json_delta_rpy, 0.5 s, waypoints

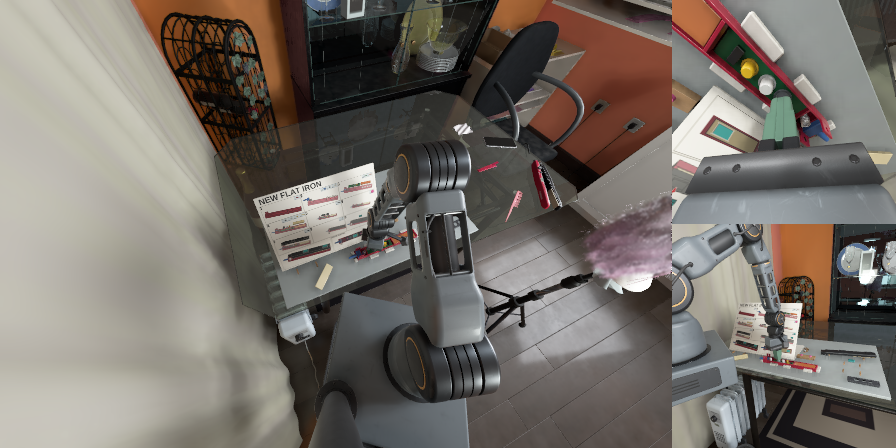R 420 125 45, 0 -1 -100, -100 -7 0, 0. Base. Head 12 58. Camera 7 181 828, 52 11 -85, 21 -98 0

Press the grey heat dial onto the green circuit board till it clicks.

{"arm": {"position": {"x": -1.7, "y": 0.3, "z": 17.0}, "rotation": {"roll": 0.1, "pitch": 0.0, "yaw": 0.5}}, "base": {"forward": -0.3, "left": 0.0, "turn_left": 0.0}}
